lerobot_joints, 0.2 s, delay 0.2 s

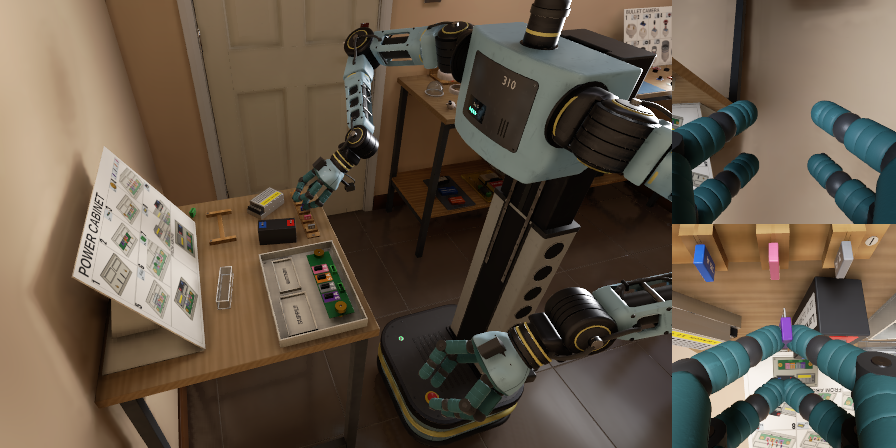R joints 72 60 -114 125 3 -61 12, 478 -205 82, 74 1 -67, 0 100 2, 0, tips 19 -6 129, 19 8 131, -19 5 130, -19 -5 130. L joints 102 117 -128 127 57 -23 -76, 423 411 152, 76 -13 -64, 17 99 0, 30, tips 19 23 131, 19 -23 131, -19 -24 131, -19 23 131. Torso joints 767. Base. Camera 678 656 733, -25 -73 -64, -95 31 2
{"right_j1.pos": 72.5, "right_j2.pos": 59.8, "right_j3.pos": -114.4, "right_j4.pos": 124.8, "right_j5.pos": 3.4, "right_j6.pos": -61.3, "right_j7.pos": 11.6, "right_grip.pos": 0, "right_thumb_x.pos": 19.1, "right_thumb_y.pos": -6.4, "right_thumb_z.pos": 129.1, "right_index_x.pos": 18.6, "right_index_y.pos": 8.1, "right_index_z.pos": 131.1, "right_middle_x.pos": -18.6, "right_middle_y.pos": 4.6, "right_middle_z.pos": 130.1, "right_ring_x.pos": -18.6, "right_ring_y.pos": -4.6, "right_ring_z.pos": 129.8, "left_j1.pos": 102.3, "left_j2.pos": 116.9, "left_j3.pos": -128.2, "left_j4.pos": 127.2, "left_j5.pos": 56.6, "left_j6.pos": -22.7, "left_j7.pos": -75.7, "left_grip.pos": 27, "left_thumb_x.pos": 18.9, "left_thumb_y.pos": 23.2, "left_thumb_z.pos": 131.0, "left_index_x.pos": 18.6, "left_index_y.pos": -23.2, "left_index_z.pos": 131.2, "left_middle_x.pos": -18.6, "left_middle_y.pos": -23.8, "left_middle_z.pos": 130.8, "left_ring_x.pos": -18.6, "left_ring_y.pos": 23.3, "left_ring_z.pos": 131.0, "t1.pos": 767.1, "forward.pos": 0.0, "left.pos": 0.0, "turn_left.pos": 0.0}

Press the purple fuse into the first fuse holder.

{"right_j1.pos": 70.2, "right_j2.pos": 32.7, "right_j3.pos": -107.6, "right_j4.pos": 115.6, "right_j5.pos": 11.9, "right_j6.pos": -76.4, "right_j7.pos": 14.0, "right_grip.pos": 0, "right_thumb_x.pos": 19.2, "right_thumb_y.pos": 18.6, "right_thumb_z.pos": 113.1, "right_index_x.pos": 18.6, "right_index_y.pos": -32.2, "right_index_z.pos": 96.6, "right_middle_x.pos": -18.6, "right_middle_y.pos": -31.9, "right_middle_z.pos": 97.5, "right_ring_x.pos": -18.6, "right_ring_y.pos": 32.0, "right_ring_z.pos": 97.9, "left_j1.pos": 102.1, "left_j2.pos": 117.0, "left_j3.pos": -128.1, "left_j4.pos": 127.2, "left_j5.pos": 56.9, "left_j6.pos": -22.6, "left_j7.pos": -76.0, "left_grip.pos": 27, "left_thumb_x.pos": 18.9, "left_thumb_y.pos": 23.4, "left_thumb_z.pos": 131.0, "left_index_x.pos": 18.6, "left_index_y.pos": -22.7, "left_index_z.pos": 131.2, "left_middle_x.pos": -18.6, "left_middle_y.pos": -24.1, "left_middle_z.pos": 130.8, "left_ring_x.pos": -18.6, "left_ring_y.pos": 23.0, "left_ring_z.pos": 130.9, "t1.pos": 767.2, "forward.pos": 0.0, "left.pos": 0.0, "turn_left.pos": 0.0}
